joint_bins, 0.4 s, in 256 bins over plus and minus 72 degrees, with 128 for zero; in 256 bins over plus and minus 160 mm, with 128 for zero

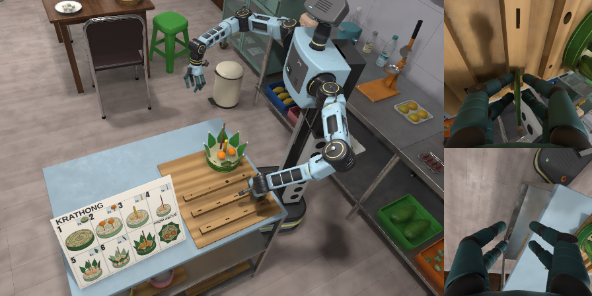R joints 71 55 -85 89 -94 72 87, 517 -262 952, 5 17 -98, -59 80 11, 36, tips 19 -26 131, 19 26 131, -19 26 131, -19 -26 131. L joints 79 81 -123 98 -60 53 -81, 314 343 860, -16 -48 -86, 27 -86 43, 12, tips 18 14 131, 19 -14 131, -19 -14 131, -19 14 131. Torso joints 800. Base. Camera 749 1115 2076, -20 -63 -75, -98 18 11

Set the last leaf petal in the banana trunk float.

128 128 128 128 128 128 128 82 128 128 128 128 128 128 128 128 128 128 128 128 128 128 128 128 128 128 128 14 128 124 128 128 132 128 128 133 128 128 124 128 128 128 128 128
